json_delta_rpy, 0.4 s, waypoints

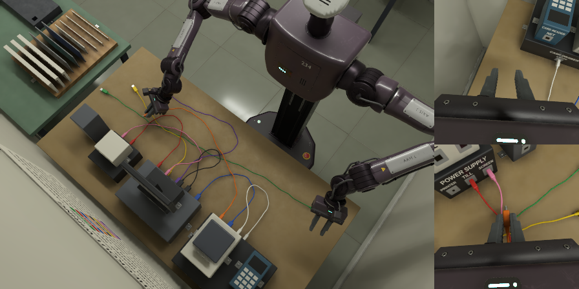R 493 -455 85, 56 -31 -77, -49 -87 0, 11. L 472 391 221, 63 16 -76, 25 -97 1, 29. Base. Camera 807 233 1475, -27 -24 -93, -64 77 -1

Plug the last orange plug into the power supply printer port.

{"right": {"position": {"x": 66.2, "y": 57.8, "z": -22.2}, "rotation": {"roll": 0.0, "pitch": -0.3, "yaw": 24.7}, "grip": 0.00}, "left": {"position": {"x": -0.4, "y": 0.0, "z": 0.2}, "rotation": {"roll": -0.1, "pitch": 0.0, "yaw": 0.0}}, "base": {"forward": -0.1, "left": 0.0, "turn_left": 0.0}}
